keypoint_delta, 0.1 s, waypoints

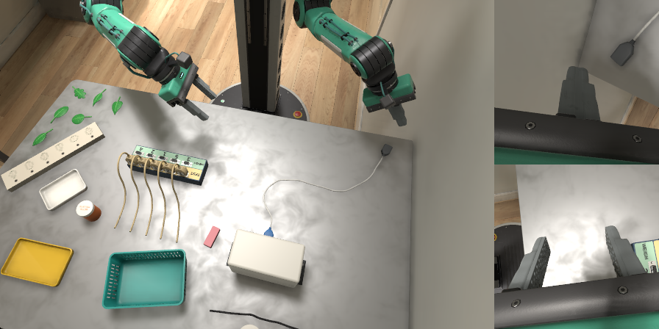R -130 640 508, 60 79 -15, -25 0 -97, 60. L 377 688 481, 56 77 -29, -78 62 12, 0. Base. Camera 810, -4 89 46, 100 4 0

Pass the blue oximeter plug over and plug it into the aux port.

R500500500500500499499500499 L496488502500501499500501499 B500500500
